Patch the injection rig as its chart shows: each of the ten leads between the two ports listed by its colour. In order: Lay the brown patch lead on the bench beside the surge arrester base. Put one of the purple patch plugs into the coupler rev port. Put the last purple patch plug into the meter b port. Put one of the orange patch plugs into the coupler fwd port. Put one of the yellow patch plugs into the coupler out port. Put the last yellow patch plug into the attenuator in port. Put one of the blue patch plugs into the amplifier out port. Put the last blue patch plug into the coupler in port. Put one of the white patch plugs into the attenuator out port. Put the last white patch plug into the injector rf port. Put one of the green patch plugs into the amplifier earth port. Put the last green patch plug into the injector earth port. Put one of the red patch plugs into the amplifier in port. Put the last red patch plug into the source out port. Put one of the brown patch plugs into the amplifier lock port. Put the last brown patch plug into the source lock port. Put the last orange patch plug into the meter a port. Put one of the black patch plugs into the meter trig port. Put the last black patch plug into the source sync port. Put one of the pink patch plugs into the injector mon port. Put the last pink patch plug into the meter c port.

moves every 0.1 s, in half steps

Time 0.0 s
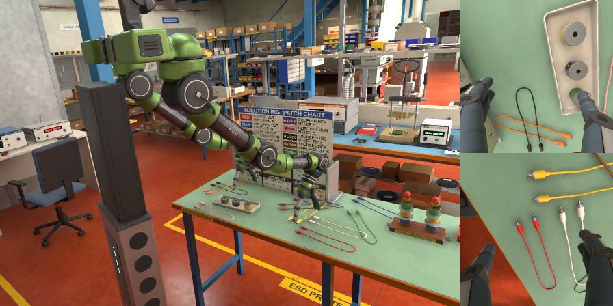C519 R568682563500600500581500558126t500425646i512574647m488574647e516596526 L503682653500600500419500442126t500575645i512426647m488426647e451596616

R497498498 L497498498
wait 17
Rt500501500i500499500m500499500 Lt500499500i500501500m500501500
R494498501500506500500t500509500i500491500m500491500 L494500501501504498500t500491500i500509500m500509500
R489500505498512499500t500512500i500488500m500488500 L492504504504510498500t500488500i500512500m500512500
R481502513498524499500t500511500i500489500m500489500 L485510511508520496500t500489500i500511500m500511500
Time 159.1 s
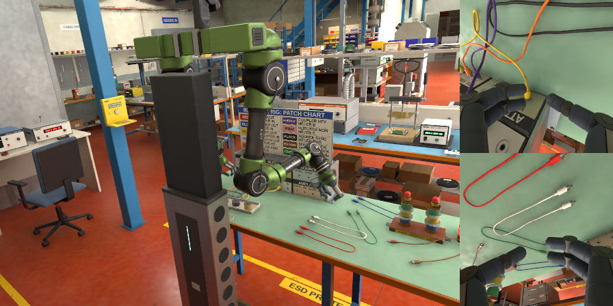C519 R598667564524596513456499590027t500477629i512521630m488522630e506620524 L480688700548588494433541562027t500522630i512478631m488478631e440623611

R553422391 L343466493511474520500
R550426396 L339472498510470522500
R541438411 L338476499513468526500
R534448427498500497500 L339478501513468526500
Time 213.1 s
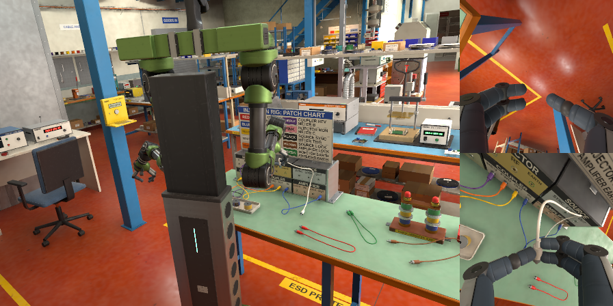C519 R548647624538589526591460503004t500491626i512512630m488512631e515619533 L359678677498596527400500492027t500522630i512478631m488479631e423623590

R446538550498414473500
R446542550496414472500
R447546552494414472500
R447548552492414473500
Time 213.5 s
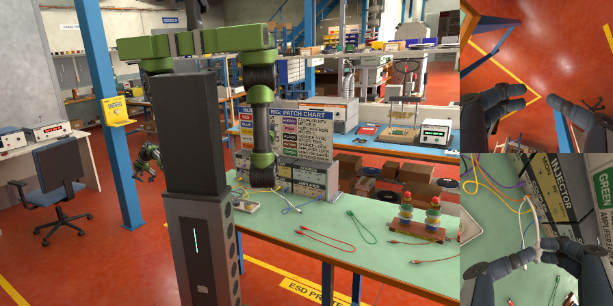C519 R539654633535583543572447545004t500491626i512512630m488512631e520620534 L359678677498596527400500492027t500522630i512478631m488479631e423623590

R447550552490416474500
R447550552490416474500
R447550552488416474500
R449550551486414475500
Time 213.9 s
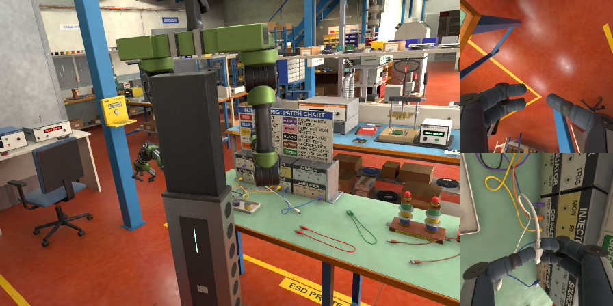C519 R530662642525581553534442574004t500491626i512512630m488512631e524621541 L359678677498596527400500492027t500522630i512478631m488479631e423623590

R449548553485414476500
R450546555482416475500
R451546557480416475500
R451546557478418474500t500517488i500484491m500481488
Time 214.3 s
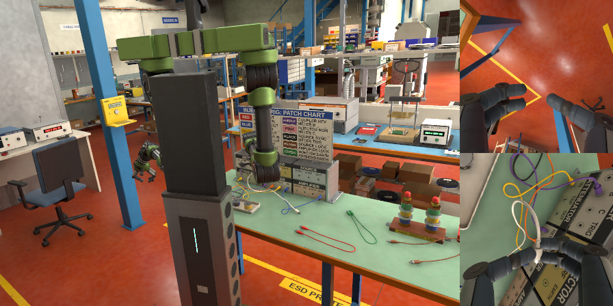C519 R521670651511584553487448585004t500491626i512512630m488512631e524623551 L359678677498596527400500492027t500522630i512478631m488479631e423623590

R454546560473418474500t500515490i500486492m500483490
R455546562471420473500t500515489i500486491m500483489
R461548566469420473500i500486491
R466552570467422474500
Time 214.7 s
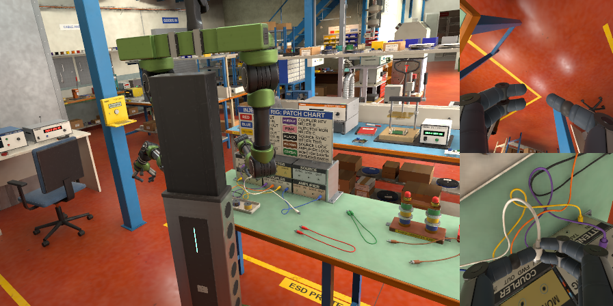C519 R514679662502591542443466575004t500491626i512512630m488512631e521622567 L359678677498596527400500492027t500522630i512478631m488479631e423623590

R480562578469428475500t500517487i500484490m500481488
R492572582472438476500t500518486i500483489m500480487
R510574578480456482500
R523570566488474490500
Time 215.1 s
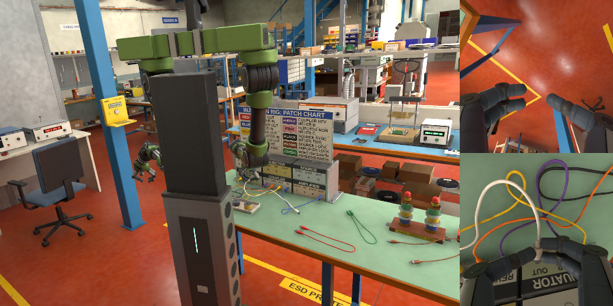C519 R511690675502596527416487553004t500491626i512512630m488512631e516618586 L359678677498596527400500492027t500522630i512478631m488479631e423623590

R528556547494488496500
R526542531
R518524515
Rt500517488i500484490m500481488
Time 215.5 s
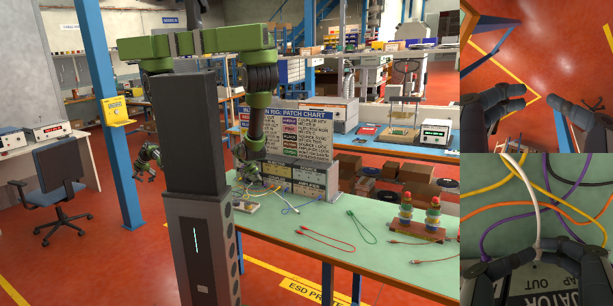C519 R515698682502597524413490549004t500491626i512512630m488512631e515614596 L359678677498596527400500492027t500522630i512478631m488479631e424623590

Rt500514491i500487492m500484490
Rt500513492i500488493m500485491
hold
hold
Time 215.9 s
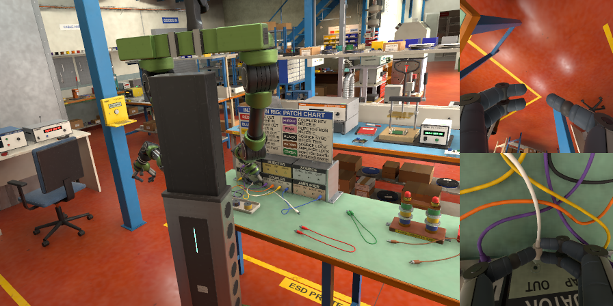C519 R516699682502597525413490549004t500491626i512512630m488512631e515614597 L359678677498596527400500492027t500522630i512478631m488479631e423623590

hold
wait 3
R504498500
R508498504
R511498507498500501500
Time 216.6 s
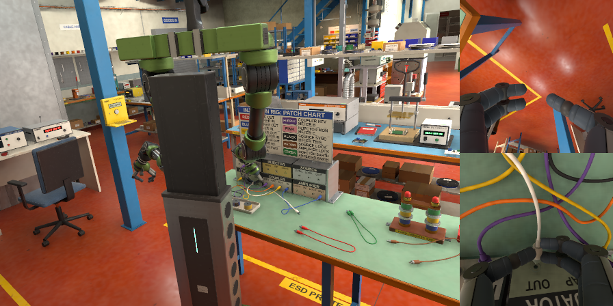C519 R516698682502597525413490549004t500491626i512512630m488512631e516614597 L359678677498596527400500492027t500522630i512478631m488479631e423623590

R512500508496500501500
R512500508
R510500509
R511496511
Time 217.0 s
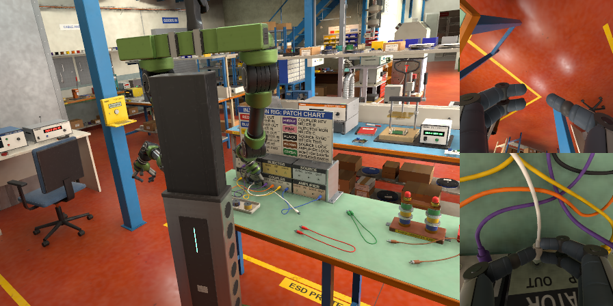C519 R518699684502597523413490549004t500491626i512512630m488512631e516613600 L359678677498596527400500492027t500522630i512478631m488479631e423623590

R510498509
R511496511t500514491i500487492m500484490
R512498510t500516489i500486491m500482489
Rt500517487i500484490m500481488
